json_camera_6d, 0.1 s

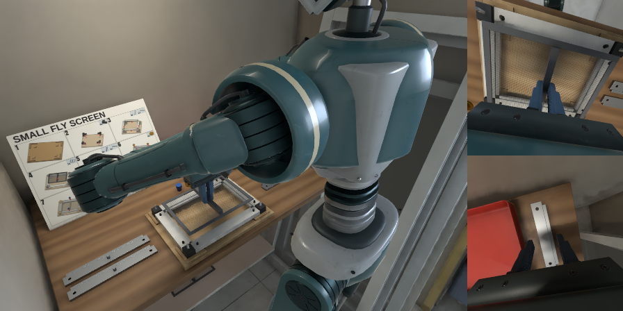R -7 -128 1311, -12 70 70, 80 -35 49, 45. L -79 125 888, 4 84 54, -79 36 -50, 11. Base. Camera 1479, -4 -84 -54
{"right": {"position": [-0.007, -0.128, 1.311], "rotation": [-0.594, -0.615, 0.518, 0.795, -0.353, 0.493], "gripper": 0.045}, "left": {"position": [-0.079, 0.125, 0.888], "rotation": [0.615, 0.407, -0.675, -0.788, 0.360, -0.500], "gripper": 0.011}, "base": [0.000, 0.000, 0.000]}

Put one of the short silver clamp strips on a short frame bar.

{"right": {"position": [-0.007, -0.103, 1.327], "rotation": [-0.600, -0.615, 0.513, 0.791, -0.356, 0.498], "gripper": 0.045}, "left": {"position": [-0.078, 0.143, 0.899], "rotation": [0.614, 0.407, -0.676, -0.788, 0.360, -0.499], "gripper": 0.000}, "base": [0.000, 0.000, 0.000]}
